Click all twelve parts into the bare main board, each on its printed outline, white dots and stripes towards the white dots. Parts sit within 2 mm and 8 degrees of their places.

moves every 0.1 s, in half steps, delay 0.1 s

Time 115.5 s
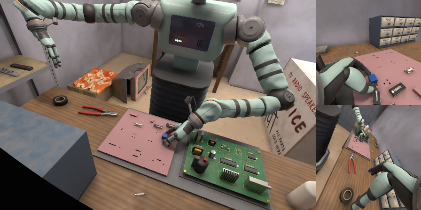C539 R401580411500600500566500425080t513490603i518589604m503590605e417548490 L523623355437573525536500593016t513480605i513441605m505464562e632582379

Lt500494500i500503501
Lt500494500
Lt500495500i500504500
Lt500495500i500506500
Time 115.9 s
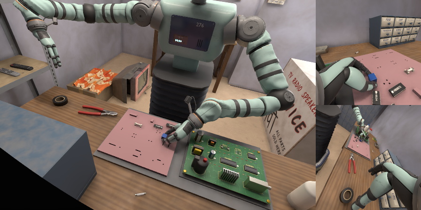C539 R401580411500600500566500425080t513490603i518589604m503590605e417548490 L523623355437573525536500593009t513475605i513443606m505464562e632582379

hold
Lt500494498i500507498
Lt501489496i502512496m500500497
Lt501484494i502516494
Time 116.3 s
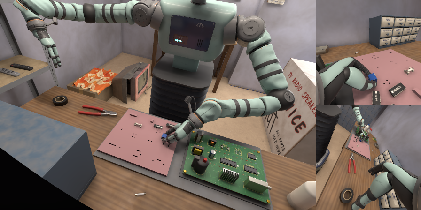C539 R401580411500600500566500425080t513490603i518589604m503590605e417548490 L523623355437573525536500593007t513474605i513445606m505464562e632582379

L503494501i502514495
L503488501t501483494i502515495m500500497
L507474501496504502500
L513462500493508504500t502484495m500500497
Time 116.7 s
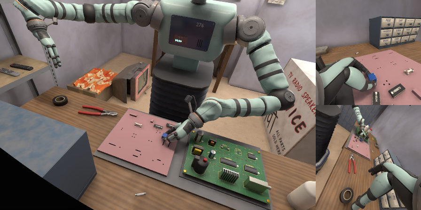C539 R401580411500600500566500425080t513490603i518589604m503590605e417548490 L523620355437573525537501593005t512473604i513446605m505463558e633581378

L523450497485516505500
L536444496476524505500m500500497e543438479
L550446493470530506500
L558454491464534504500
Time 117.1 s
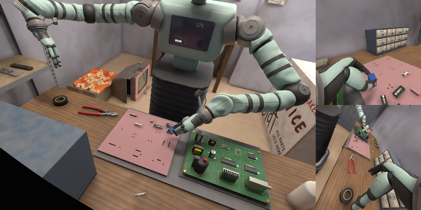C539 R401580411500600500566500425080t513490603i518589604m503590605e417548490 L530610354438575523552517584006t513473605i513446605m505463555e642569375

L560466490462538504500m500499498
L561480492461538502500
L563490491457536499500
L563496491457534495500
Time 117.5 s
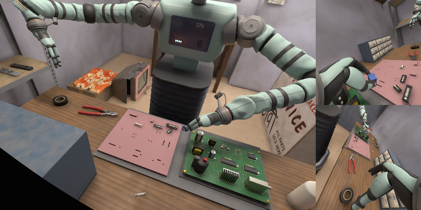C539 R401580411500600500566500425080t513490603i518589604m503590605e417548490 L543605351443581515571540557006t513473605i513446605m505462553e651553376

L563498491458532492500
L564496493457530490500
L562496494454528489500
L560498495455528487500
